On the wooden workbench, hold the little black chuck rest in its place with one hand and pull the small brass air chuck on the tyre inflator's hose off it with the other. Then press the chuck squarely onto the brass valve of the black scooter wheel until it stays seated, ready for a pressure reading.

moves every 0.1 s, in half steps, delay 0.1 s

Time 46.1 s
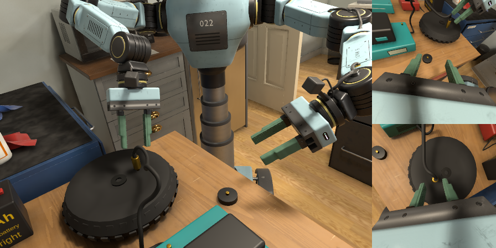C531 R464588381494588453410475464042e421520465 L529589365412547495495500600060e603555437

R508426557
R504440542
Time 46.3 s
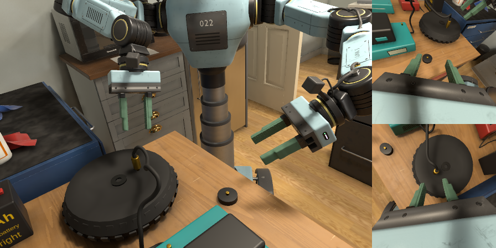C531 R465582387494588452410475464042e419517467 L529589365412547495495500600060e603555437

R502458526
R501480512
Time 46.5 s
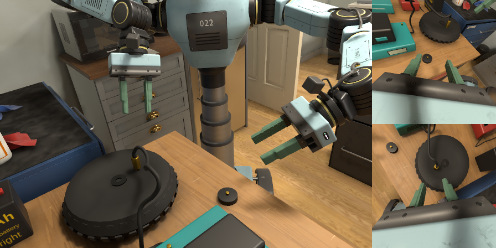C531 R465575392494588452410475464042e418513470 L530589365412547495495500600060e603555437

hold
hold
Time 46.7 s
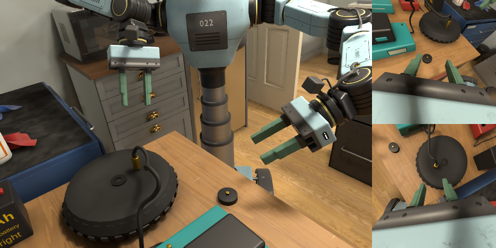C531 R466572393494588453410475464042e417512471 L529589365412547495495500600060e603555437

hold
R500500500
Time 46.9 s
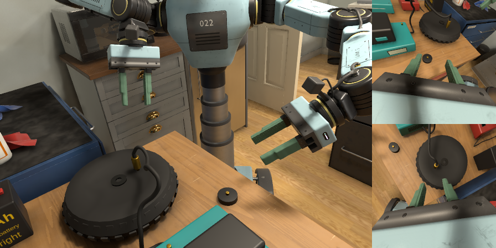C531 R466572393494588453410475464042e417512471 L529589365412547495494500600060e604555437

hold
hold
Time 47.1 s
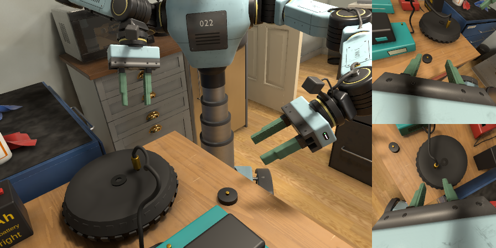C531 R466572393494588453410475464042e417512471 L529589365412547495494500600060e604555437

hold
hold
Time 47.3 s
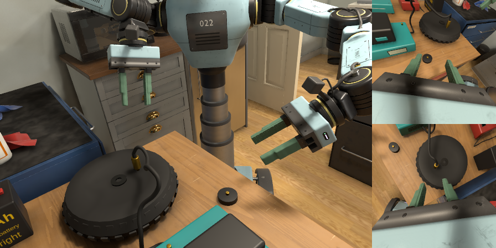C531 R466572393494588453410475464042e417512471 L529589365412547495494500600060e604555437

hold
hold
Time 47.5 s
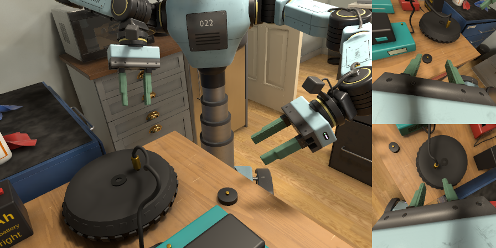C531 R466572393494588453410475464042e417512471 L529589365412547495494500600060e604555437

done
